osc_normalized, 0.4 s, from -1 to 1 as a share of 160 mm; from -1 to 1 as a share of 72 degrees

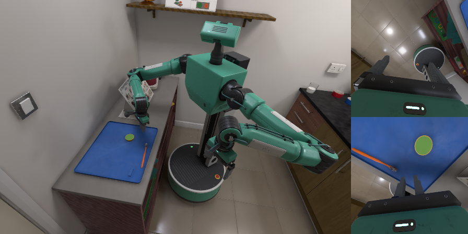R 501 -95 115, 1 0 -100, 7 -100 0, 22. L 390 449 313, 0 0 -100, 0 -100 0, 110. Base. Camera 783 695 900, -44 -64 -63, -85 52 7

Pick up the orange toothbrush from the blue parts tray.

[0.214, 0.561, -0.259, -0.006, 0.006, 0.492, 0.59, 0.000, 0.000, 0.000, 0.000, 0.000, 0.000, -1.00, 0.000, 0.000, 0.000]
